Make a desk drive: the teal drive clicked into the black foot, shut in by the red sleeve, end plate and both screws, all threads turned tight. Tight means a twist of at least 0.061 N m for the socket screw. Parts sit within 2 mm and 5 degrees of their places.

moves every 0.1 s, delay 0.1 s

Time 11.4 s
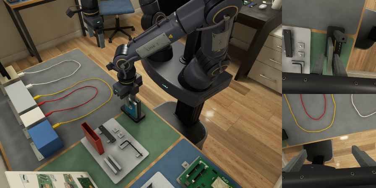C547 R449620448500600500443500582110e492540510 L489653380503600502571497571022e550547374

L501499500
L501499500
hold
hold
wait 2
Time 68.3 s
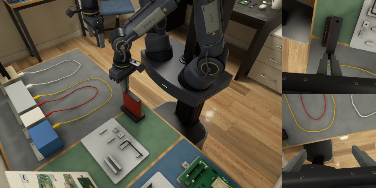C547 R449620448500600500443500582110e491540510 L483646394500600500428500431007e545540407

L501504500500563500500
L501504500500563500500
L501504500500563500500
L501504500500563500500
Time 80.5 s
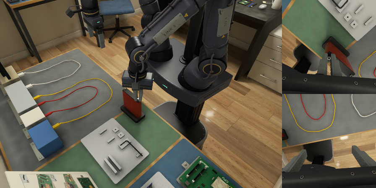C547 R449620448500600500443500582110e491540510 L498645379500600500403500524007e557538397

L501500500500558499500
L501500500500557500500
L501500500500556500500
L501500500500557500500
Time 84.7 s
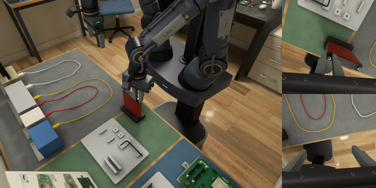C547 R449620448500600500443500582110e491540510 L498646378500600500408500538014e557538395

L501500500500438500500
L501499500500439500500
L501499500499439500500
L501499501499438500500e488501526
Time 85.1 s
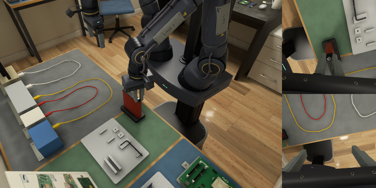C547 R449620448500600500443500582110e491540510 L498646378500600501412501453014e554538402

L501500501500440500500
L501500500500439500500
L501500500500442500486
L501499500500458500500
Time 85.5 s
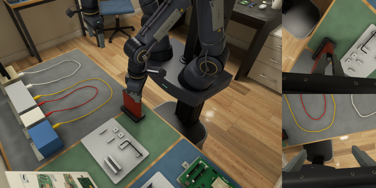C547 R449620448500600500443500582110e491540510 L498646379500600500482500402014e549538412

L501499500500482500500
L501500500499516500500
L501500500499545500500
L501500500500559500500
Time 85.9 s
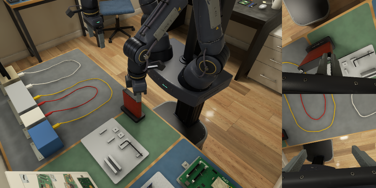C547 R449620448500600500443500582110e491540510 L498645379500600500509500400007e547539416

L501500500501562500500
L501500500501562500500
L501500500501560500500
L501500501501561500500
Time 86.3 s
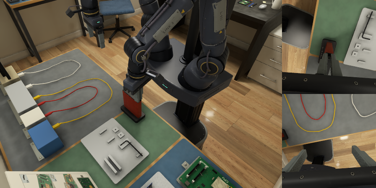C547 R449620448500600500443500582110e491540510 L498645378501600500430500429007e552538406

L501500501500561500500
L501500501500561500500
L501500501501560500500
L501500501501560500500
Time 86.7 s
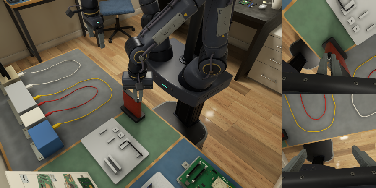C547 R449620448500600500443500582110e491540510 L498645378500600499401500511007e556538397

L501500500500561500500
L502500500500561500500
L502500500500562500500
L502500500500561500500
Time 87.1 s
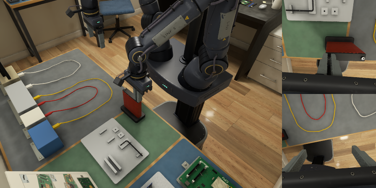C547 R449620448500600500443500582110e491540510 L498646379500600500445500584007e559539391

L502500500500561500500
L502500500500562500500
L502500500500561499500
L502500500500561499500e501503493
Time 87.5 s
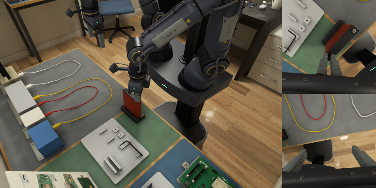C547 R449620448500600500443500582110e491540510 L498646379500600500531500595007e561540385

L501500500500562500500
L501500500500562500500
L501500500500561500500
L501500500500562500500
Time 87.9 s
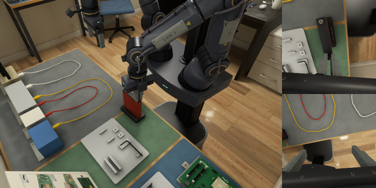C547 R449620448500600500443500582110e492540510 L498646379500600500593500536007e561541382

L501500500500562501500
L501500500500562501500
L501500500500558500510
L501500500500541500507
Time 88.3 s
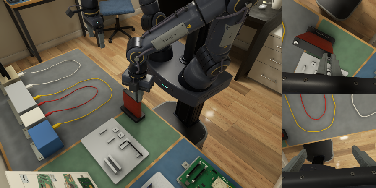C547 R449620448500600500443500582110e491540510 L498646379500600500586500449007e563543378

L501500500500523500500
hold
L501500500500502501500
hold
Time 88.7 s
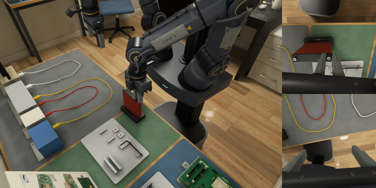C547 R449620448500600500443500582110e491540510 L498646379501600500559500419014e563543376

L501499500500500500500
hold
hold
hold
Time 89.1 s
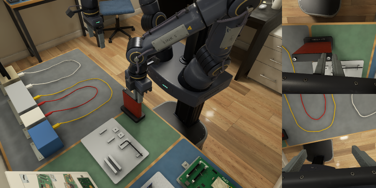C547 R449620448500600500443500582110e491540510 L498646378500600500559500419014e563543376

L501499501500475500500
L501499501500450500500
L500499501500440500500e496495512
L500500500500439500500
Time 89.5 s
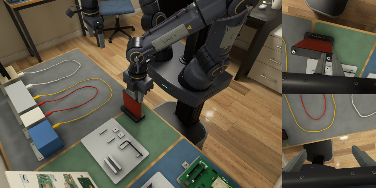C547 R449620448500600500443500582110e491540510 L498646379500600500582500443014e563543377

L501499500499439500500
L501500500499437500500
L501499501500439500500
L501500501500439500500
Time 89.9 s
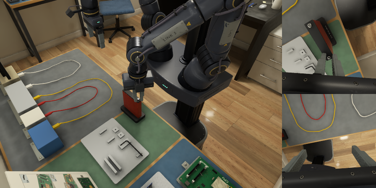C547 R449620448500600500443500582110e491540510 L498646378500600500596500529014e561541382

L501499500500439500500
L501500500500438500500
L501499501500438500500
L501499501500439500500
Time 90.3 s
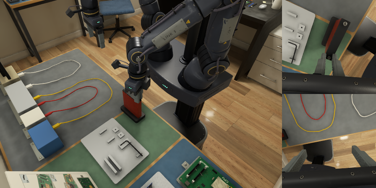C547 R449620448500600500443500582110e491540510 L498646378500600500538500593014e560540386

L501499500500438500500
L501500500500439500500e494497514
L501500500500439500500
L501500501500438500500
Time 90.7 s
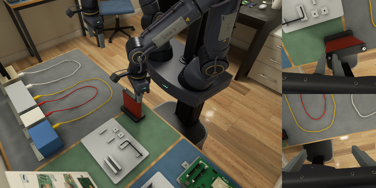C547 R449620448500600500443500582110e491540510 L498646378500600500452500588014e559539390

L501499501499439500500
L501499501499438500500
L501499500500438500500
L501500500500439501500
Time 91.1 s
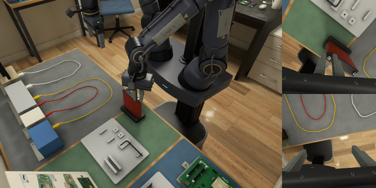C547 R449620448500600500443500582110e491540510 L498646379500600500401500517014e556538397

L501500500500439501500
L501500501500438500500e489500523
L501499500500439500500
L500499500500440500500
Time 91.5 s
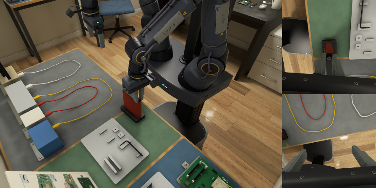C547 R449620448500600500443500582110e491540510 L498646379500600500425500433014e553538404

L501500500500439500500
L501500501500443500486
L501499501500459500500
L501499500500482500500
